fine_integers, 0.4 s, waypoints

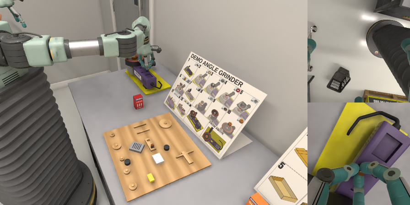R 547 -503 114, 6 -11 -99, -76 64 -11, 4, tips 0 -8 146, 9 5 146, -10 6 146. L 392 227 338, 0 0 -100, 0 -100 0, 142, tips 0 82 147, 71 -41 147, -71 -41 147. Base. Camera -439 -868 663, 75 25 -61, 31 -95 0
54696,-50252,11444,-13157,28387,-1904,359,0,-772,14578,911,528,14614,-963,559,14576,39182,22677,33755,31408,3,-35,14210,0,8200,14657,7109,-4105,14653,-7109,-4104,14653,0,0,0

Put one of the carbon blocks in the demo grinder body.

54782,-50378,11369,-12594,29054,1346,0,0,-641,14536,-401,164,13923,348,266,13892,39235,22646,33743,31417,4,-29,14210,0,8202,14656,7110,-4105,14652,-7109,-4104,14653,-10,-10,-3
